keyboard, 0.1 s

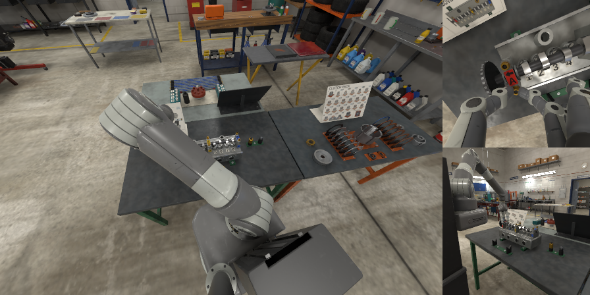R -274 761 526, 0 100 0, 97 0 -23, 7, tips 0 -17 175, 30 102 173, 0 13 177, -30 107 171. Base. Head -26 55. Camera 959, 0 82 58, 100 0 0

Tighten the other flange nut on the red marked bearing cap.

> x7 thumb 0 -9 4 middle 0 13 7
